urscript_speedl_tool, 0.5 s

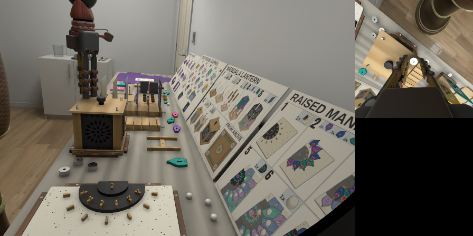R -278 191 724, 0 100 0, -73 -1 68, 34. Base. Camera 359, 3 34 94, 100 -9 0

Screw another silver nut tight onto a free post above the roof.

speedl(in_tool([0.111, -0.121, -0.072, 0.00, -0.01, -0.65]), a=5)
rq_move(189)
set_base([0.000, 0.000, 0.000])
